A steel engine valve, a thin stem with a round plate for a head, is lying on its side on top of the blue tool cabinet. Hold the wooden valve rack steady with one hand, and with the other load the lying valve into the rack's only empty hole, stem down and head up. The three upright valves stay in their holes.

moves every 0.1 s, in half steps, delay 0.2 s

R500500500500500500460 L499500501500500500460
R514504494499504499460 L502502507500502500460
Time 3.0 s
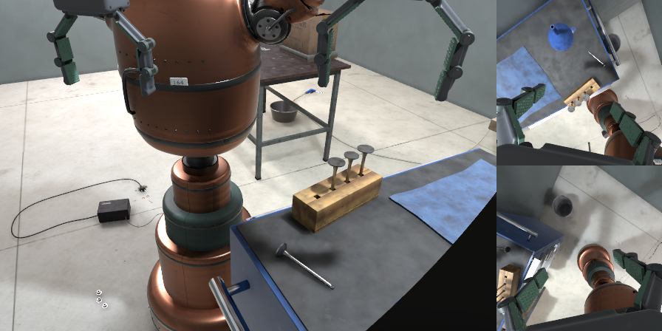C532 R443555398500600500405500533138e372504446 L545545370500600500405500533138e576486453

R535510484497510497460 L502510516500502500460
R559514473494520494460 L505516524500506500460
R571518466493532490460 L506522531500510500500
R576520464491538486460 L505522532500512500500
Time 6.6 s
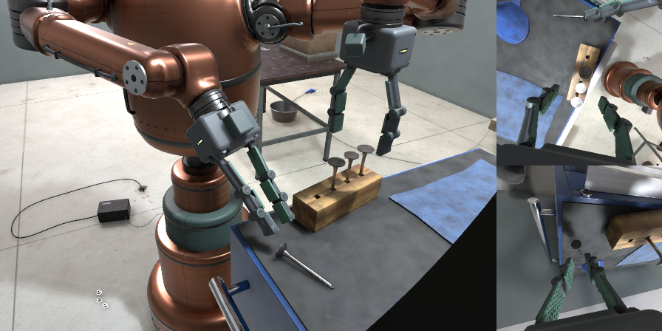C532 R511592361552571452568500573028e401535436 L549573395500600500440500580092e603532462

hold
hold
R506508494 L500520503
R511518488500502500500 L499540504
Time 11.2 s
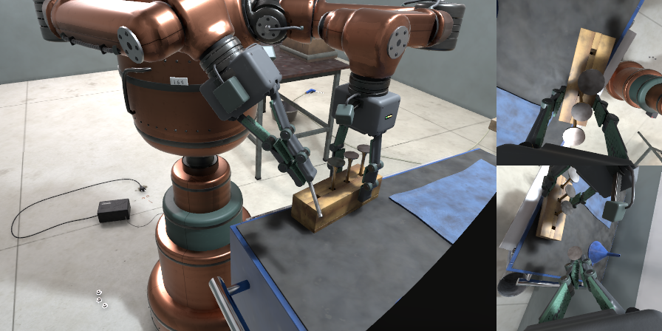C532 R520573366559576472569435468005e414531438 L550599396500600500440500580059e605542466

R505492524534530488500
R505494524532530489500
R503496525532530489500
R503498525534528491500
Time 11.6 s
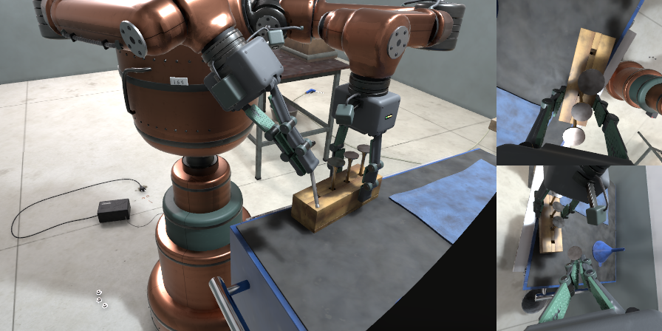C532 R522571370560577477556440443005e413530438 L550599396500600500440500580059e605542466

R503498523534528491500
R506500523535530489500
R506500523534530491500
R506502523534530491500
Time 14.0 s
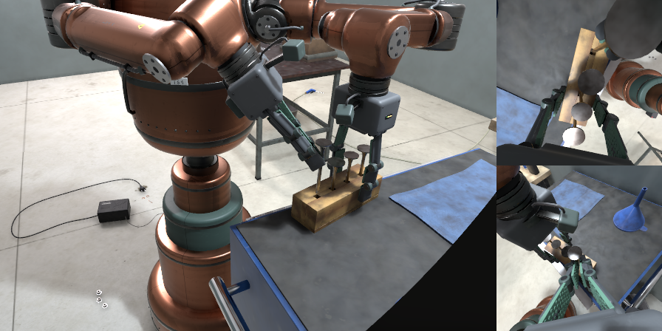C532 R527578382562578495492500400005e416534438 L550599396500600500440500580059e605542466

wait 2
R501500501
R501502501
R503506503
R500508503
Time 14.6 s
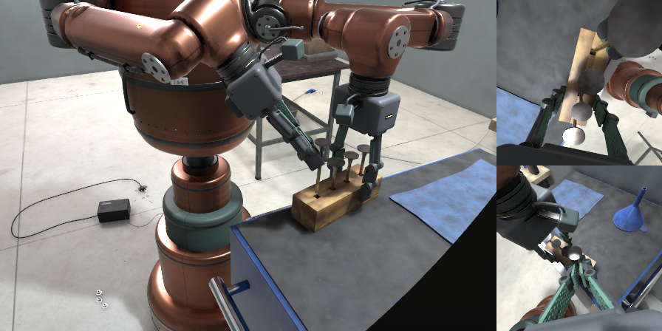C532 R527578382563578495492500400005e417534438 L550599396500600500440500580059e605542466

R499510501
R499508501
R497510500
R499510501
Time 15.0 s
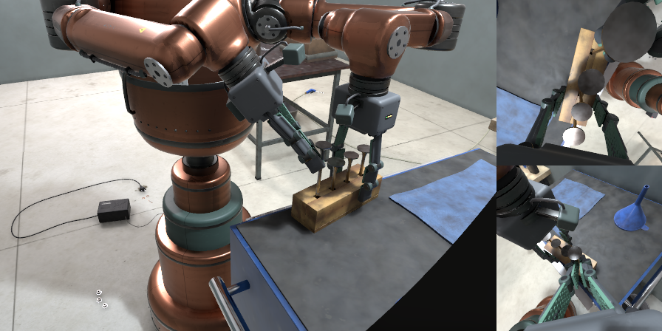C532 R528580383563578495492500400005e416535438 L550599396500600500440500580059e605542466

R499512501
R499512501
R499512501
R499512501
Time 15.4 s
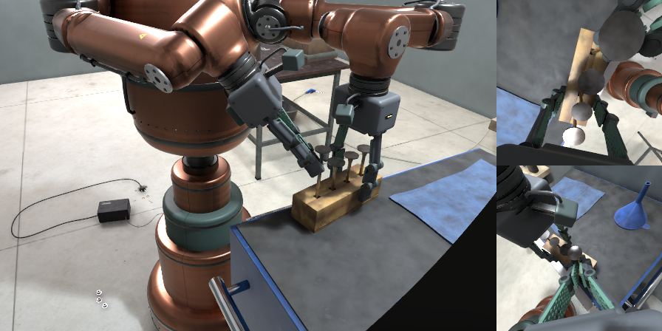C532 R528582383563578495492500400005e416537438 L550599396500600500440500580059e605542466

R499512501
R499512501
R499512499
R500512500
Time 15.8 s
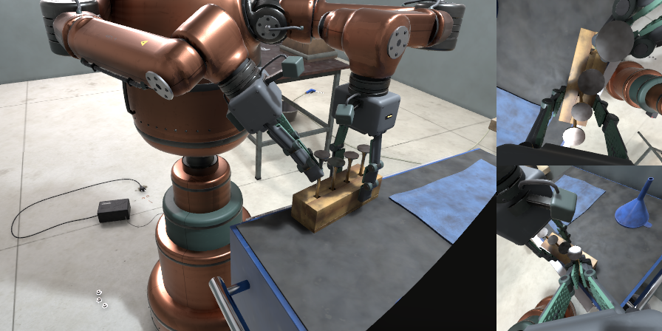C532 R528584383563578495492500400005e416538438 L550599396500600500440500580059e605542466

R500512500
R499512501
R499510501
R499512501
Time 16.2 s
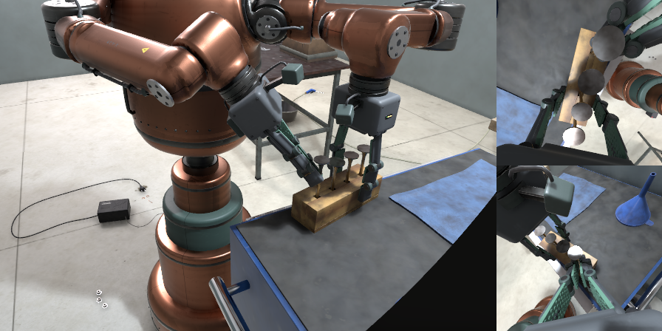C532 R528587383563578495492500400005e416539438 L550599396500600500440500580059e605542466

R499512501
R499512501
R499512501
R499512501
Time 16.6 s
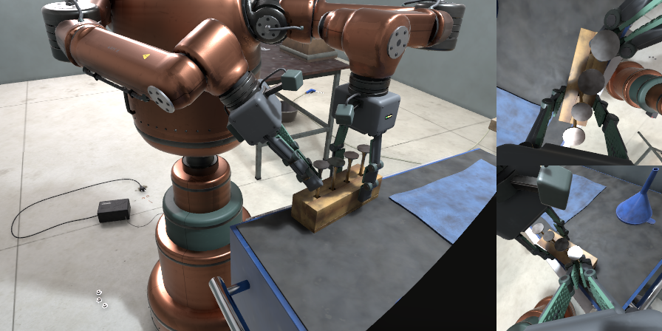C532 R528589383563578495492500400005e416541438 L550599396500600500440500580059e605542466

R499512501
R497512500
R499512501
R499498501
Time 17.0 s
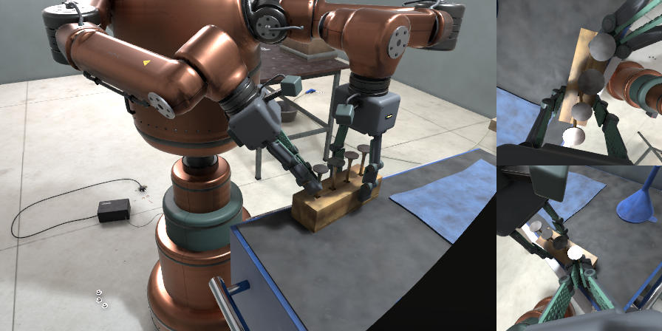C532 R528590383563577494491500400005e416542438 L550599396500600500440500580059e605542466

hold
hold
hold
hold
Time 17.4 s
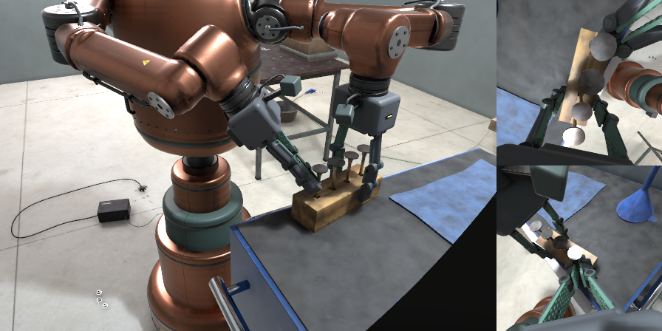C532 R528590383563578495492500400005e416542438 L550599396500600500440500580059e605542466

hold
R500500500500500500510
hold
hold
R499498501
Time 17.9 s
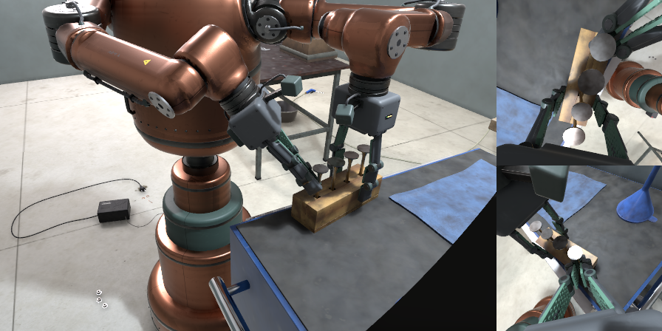C532 R528591383562578495492500400011e416542438 L550599396500600500440500580059e605542466

R493494502 L499498501500500500533
R480486503
R463472504
R448454505 L499500501
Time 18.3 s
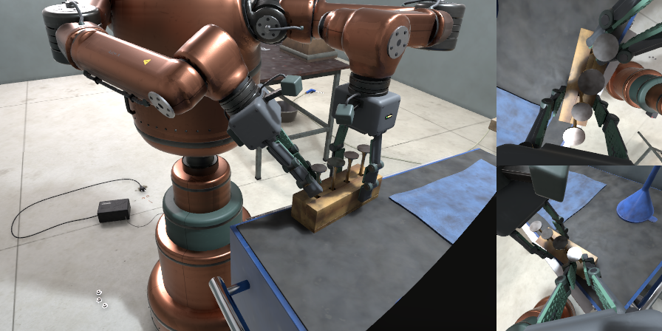C532 R527590383562578495492500400016e415541438 L550599396500600500440500580067e605542466

R439434505 L499492501
R436416506 L499474501
R439400505503500500530 L500446500
R446392504 L500418500
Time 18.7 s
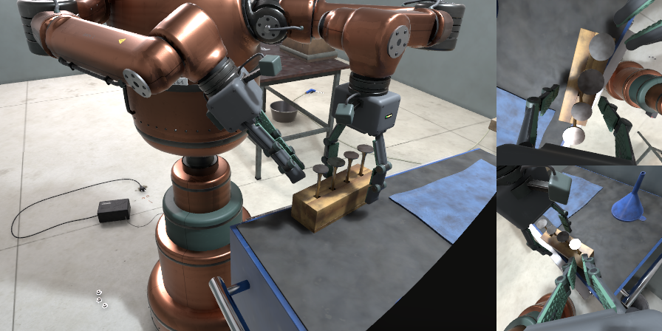C532 R517580384562578494491499400016e404535436 L550598396500600500440499580093e605542466

R456392505 L500396500e493454487
R468402505 L499382501e493434493
R477424503 L499378501e488430489
R490456502 L499380501e487438488
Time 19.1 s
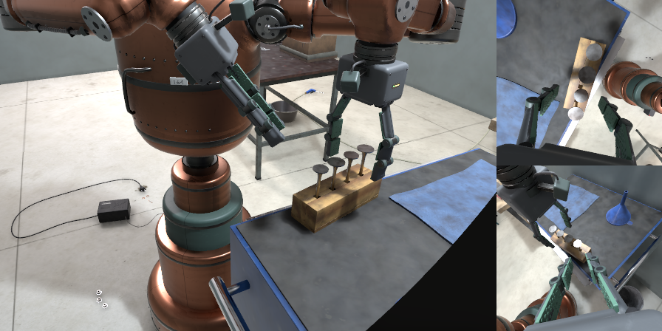C532 R508561384562578495491500400042e397525437 L550581396500600500440500580093e604535464

R496484499 L500398500
L500436500
hold
L499496501
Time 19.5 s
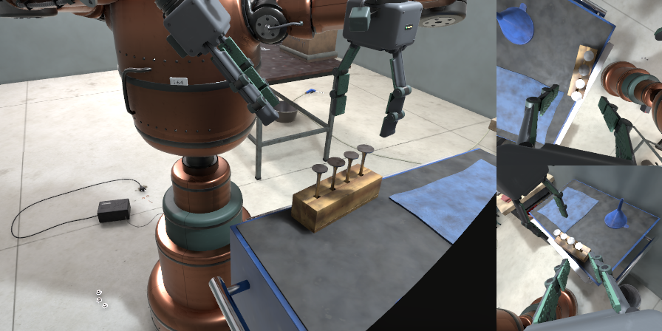C532 R507555384562578495491501400046e397522437 L550562396500600500440500580093e602526462

hold
hold
hold
hold
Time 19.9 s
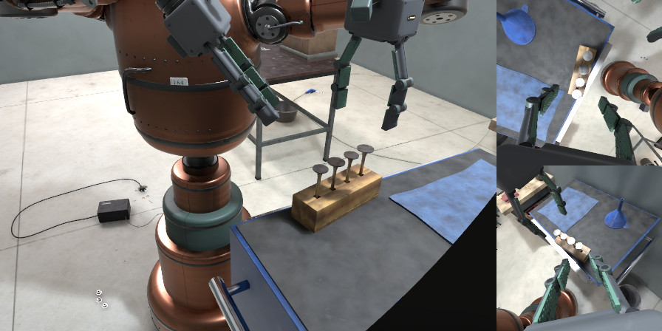C532 R507555384562578495491501400046e397522437 L550562396500600500440499580093e601526462

hold
hold
hold
hold
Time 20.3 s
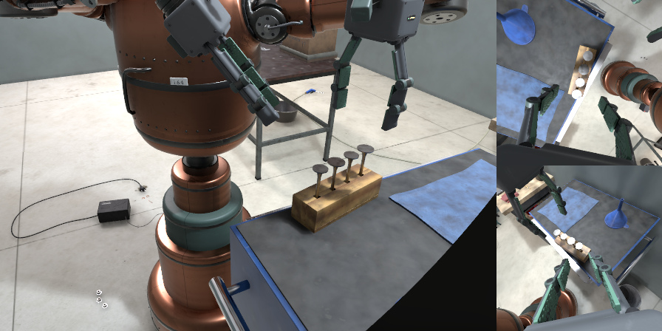C532 R507555384562578495491501400046e397522437 L550562396500600500440500580093e601526462

hold
hold
hold
hold
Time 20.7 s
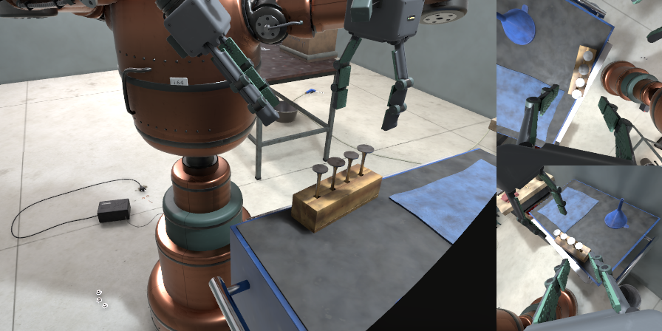C532 R507555384562578495491501400046e397522437 L550562396500600500440500580093e601526462

hold
hold
hold
hold
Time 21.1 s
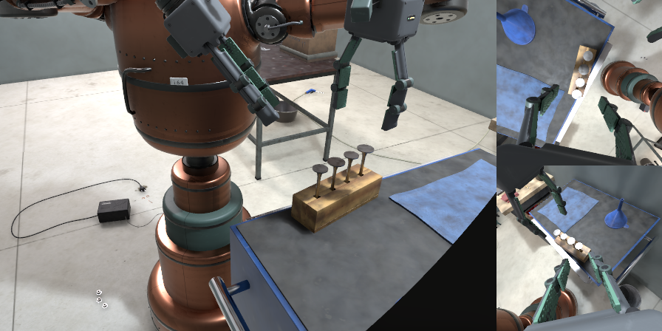C532 R507555384562578495491501400046e397522437 L550562396500600500440500580093e601526462

done
